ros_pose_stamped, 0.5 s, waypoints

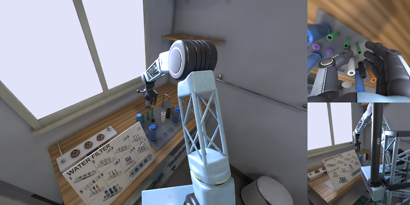R 780 147 978, 12 -3 -99, 92 -37 12, 31, tips 0 -28 176, 30 26 178, 0 26 178, -30 26 178. Base. Camera 25 194 1637, 76 -8 -64, -10 -99 0
pose: {position: {x: 0.7802, y: 0.1470, z: 0.9783}, orientation: {x: 0.828, y: 0.558, z: 0.040, w: 0.045}}
gripper: {position: 0.0307}
thumb: {thumb_x: 0.0000, thumb_y: -0.0282, thumb_z: 0.1761}
index: {index_x: 0.0303, index_y: 0.0260, index_z: 0.1778}
middle: {middle_x: 0.0000, middle_y: 0.0258, middle_z: 0.1777}
ring: {ring_x: -0.0303, ring_y: 0.0257, ring_z: 0.1779}
base: {forward: 0.0000, left: 0.0000, turn_left: 0.000}

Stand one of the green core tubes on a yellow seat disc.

pose: {position: {x: 0.7827, y: 0.1328, z: 0.9727}, orientation: {x: 0.821, y: 0.568, z: 0.034, w: 0.051}}
gripper: {position: 0.0308}
thumb: {thumb_x: 0.0000, thumb_y: -0.0280, thumb_z: 0.1763}
index: {index_x: 0.0303, index_y: 0.0261, index_z: 0.1777}
middle: {middle_x: 0.0000, middle_y: 0.0259, middle_z: 0.1777}
ring: {ring_x: -0.0303, ring_y: 0.0265, ring_z: 0.1776}
base: {forward: 0.0003, left: 0.0000, turn_left: 0.000}
